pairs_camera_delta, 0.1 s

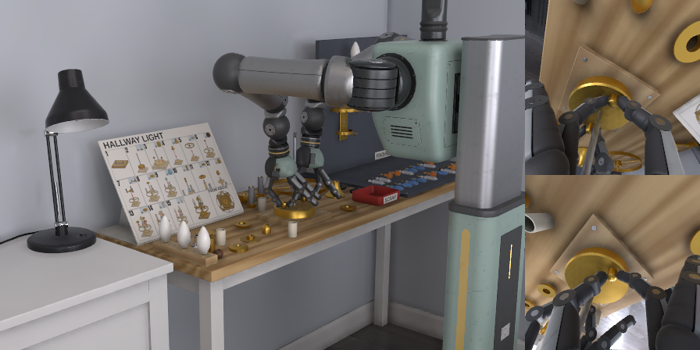R 126 60 2255, -11 99 11, 98 9 16, 13, tips 0 -17 145, 23 100 131, 0 14 146, -23 100 131. L 63 79 2186, 10 93 35, -96 0 27, 12, tips 0 16 145, 23 -98 133, 0 -13 146, -23 -98 133. Base. Camera 630, 0 -97 -23

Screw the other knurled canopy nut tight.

R: position x=+0 y=+0 z=+0 rotation rx=-3.1 ry=+26.5 rz=+3.0 grip=-13 thumb thumb_x=+0 thumb_y=+8 thumb_z=-4 index index_x=+0 index_y=-7 index_z=+6 middle middle_x=+0 middle_y=-13 middle_z=-6 ring ring_x=+0 ring_y=-7 ring_z=+6 | L: position x=+0 y=+0 z=+0 rotation rx=+2.5 ry=+24.7 rz=+9.3 grip=-12 thumb thumb_x=+0 thumb_y=-8 thumb_z=-3 index index_x=+0 index_y=+6 index_z=+5 middle middle_x=+0 middle_y=+11 middle_z=-4 ring ring_x=+0 ring_y=+6 ring_z=+5 | base forward=+0 left=+0 turn_left=+0.0
